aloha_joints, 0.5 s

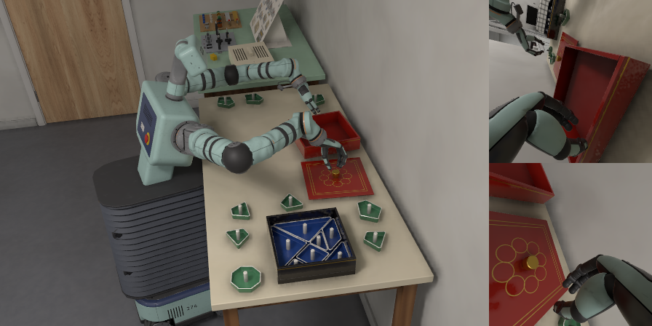R joints 99 111 -76 115 92 -73 53, 540 -460 906, -1 -30 -95, 100 -2 0, 22, tips 13 22 105, 18 56 105, 3 57 105. L joints 98 31 -50 70 104 -72 -36, 679 -53 888, 49 -8 -87, 16 99 0, 22, tips 13 -22 104, 18 -56 105, 3 -57 106. Torso joints 100. Base. Camera -193 -1687 1924, 26 78 -57, 93 -37 -7
[1.703, 0.544, -0.869, 1.220, 1.808, -1.259, -0.623, 0.28, 0.013, -0.022, 0.104, 0.018, -0.056, 0.105, 0.003, -0.057, 0.106, 1.722, 1.937, -1.333, 2.010, 1.613, -1.270, 0.923, 0.27, 0.013, 0.022, 0.105, 0.018, 0.056, 0.105, 0.003, 0.057, 0.105, 0.100, 0.000, 0.000, 0.000]

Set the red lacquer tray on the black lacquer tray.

[1.701, 0.544, -0.869, 1.220, 1.807, -1.258, -0.624, 0.28, 0.013, -0.022, 0.104, 0.018, -0.056, 0.105, 0.003, -0.057, 0.106, 1.731, 1.799, -1.331, 1.958, 1.680, -0.997, 0.304, 0.27, 0.013, 0.022, 0.104, 0.018, 0.056, 0.105, 0.003, 0.057, 0.105, 0.101, 0.000, 0.000, 0.000]
